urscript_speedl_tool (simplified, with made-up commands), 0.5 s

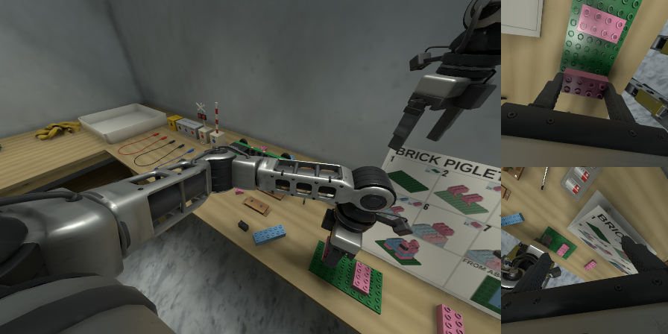R 355 170 319, 0 100 0, 95 0 32, 110. L 203 412 204, 0 100 0, -50 0 -86, 63. Base. Head 28 38. Camera 479, 0 61 79, 100 0 0

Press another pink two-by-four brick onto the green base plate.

right: speedl(in_tool([0.000, 0.000, 0.000, 0.00, 0.00, 0.00]), a=5)
right: rq_move(0)
left: speedl(in_tool([0.028, 0.002, 0.043, 0.00, -0.01, 0.11]), a=5)
left: rq_move(133)
set_base([0.000, 0.000, 0.000])
set_head([0.00, 0.00])
